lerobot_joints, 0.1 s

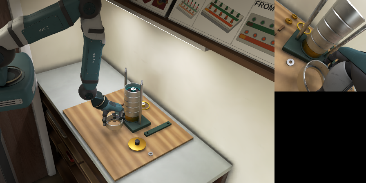R joints 0 60 129 -47 0, 465 18 71, 0 0 -100, 100 1 0, 52, tips 15 1 125, 16 91 126, 7 44 67. Torso joints 876. Base. Camera 242 -935 928, 27 77 -57, 95 -31 3
{"j1.pos": -0.4, "j2.pos": 60.4, "j3.pos": 129.2, "j4.pos": -46.7, "j5.pos": -0.2, "grip.pos": 54, "thumb_x.pos": 15.3, "thumb_y.pos": 1.1, "thumb_z.pos": 124.8, "index_x.pos": 15.6, "index_y.pos": 91.5, "index_z.pos": 125.7, "middle_x.pos": 6.7, "middle_y.pos": 43.9, "middle_z.pos": 67.2, "t1.pos": 876.0, "forward.pos": 0.0, "left.pos": 0.0, "turn_left.pos": 0.0}

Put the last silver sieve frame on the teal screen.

{"j1.pos": -0.5, "j2.pos": 50.3, "j3.pos": 134.0, "j4.pos": -41.4, "j5.pos": -0.1, "grip.pos": 38, "thumb_x.pos": 16.4, "thumb_y.pos": 27.3, "thumb_z.pos": 123.8, "index_x.pos": 17.2, "index_y.pos": 65.0, "index_z.pos": 124.5, "middle_x.pos": 6.7, "middle_y.pos": 43.9, "middle_z.pos": 64.2, "t1.pos": 876.1, "forward.pos": 0.0, "left.pos": 0.0, "turn_left.pos": 0.0}
